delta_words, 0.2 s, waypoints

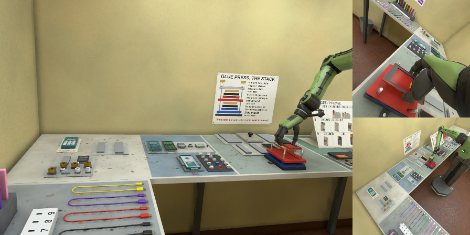R 563 374 1219, 0 100 1, -97 0 -23, 58, tips 16 9 125, 23 82 125, 6 82 125, -10 43 56. Base. Camera 478, 2 23 97, 100 -7 0

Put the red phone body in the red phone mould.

R left 1 down 27 tipaway 0 close 15t501511499i500495500m500494499r500500500 B500500500
